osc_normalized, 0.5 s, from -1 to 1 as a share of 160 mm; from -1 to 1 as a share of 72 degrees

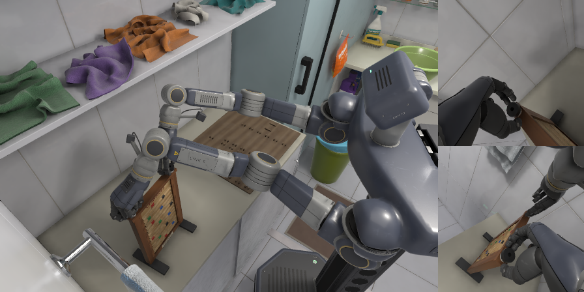R 622 -26 1140, 0 0 -100, 19 98 0, 33, tips 15 23 124, 24 71 125, 6 71 125, -10 40 66, -21 40 59. L 690 153 1141, 0 0 -100, -66 -75 0, 34, tips 15 -22 124, 24 -71 126, 6 -71 125, -10 -40 66, -22 -39 59. Base. Camera 377 571 1852, 9 -70 -70, -99 -14 0

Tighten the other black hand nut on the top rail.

[0.000, 0.000, 0.000, 0.000, 0.000, 0.000, 0.83, 0.006, 0.107, -0.017, -0.005, -0.061, -0.010, -0.006, -0.060, -0.010, 0.000, 0.000, -0.019, -0.002, 0.000, -0.019, 0.000, 0.000, 0.000, 0.000, 0.000, 0.000, 0.84, -0.002, -0.090, -0.017, -0.005, 0.058, -0.011, 0.000, 0.052, -0.010, 0.000, -0.001, -0.010, -0.005, -0.006, -0.009, 0.000, 0.000, 0.000]
